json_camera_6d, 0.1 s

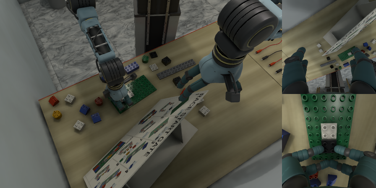R -91 30 874, 1 49 87, 60 70 -39, 20, tips 19 -18 109, 19 18 109, -19 5 107, -19 -5 107. L 169 -10 532, 0 48 88, -100 4 -2, 112, tips 19 66 131, 19 -66 131, -19 -66 131, -19 66 131. Base. Camera 792, 0 -48 -88
{"right": {"position": [-0.091, 0.030, 0.874], "rotation": [0.801, -0.525, 0.288, 0.598, 0.697, -0.394], "gripper": 0.020, "thumb": [0.019, -0.018, 0.109], "index": [0.019, 0.018, 0.109], "middle": [-0.019, 0.005, 0.107], "ring": [-0.019, -0.005, 0.107]}, "left": {"position": [0.169, -0.010, 0.532], "rotation": [0.043, 0.878, -0.476, -0.999, 0.037, -0.022], "gripper": 0.112, "thumb": [0.019, 0.066, 0.131], "index": [0.019, -0.066, 0.131], "middle": [-0.019, -0.066, 0.131], "ring": [-0.019, 0.066, 0.131]}, "base": [0.000, 0.000, 0.000]}

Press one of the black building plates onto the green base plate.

{"right": {"position": [-0.091, 0.034, 0.881], "rotation": [0.801, -0.525, 0.288, 0.598, 0.697, -0.394], "gripper": 0.005, "thumb": [0.019, -0.011, 0.105], "index": [0.019, 0.006, 0.102], "middle": [-0.019, -0.002, 0.101], "ring": [-0.019, 0.002, 0.101]}, "left": {"position": [0.169, -0.010, 0.532], "rotation": [0.043, 0.878, -0.476, -0.999, 0.037, -0.022], "gripper": 0.112, "thumb": [0.019, 0.066, 0.131], "index": [0.019, -0.066, 0.131], "middle": [-0.019, -0.066, 0.131], "ring": [-0.019, 0.066, 0.131]}, "base": [0.000, 0.000, 0.000]}
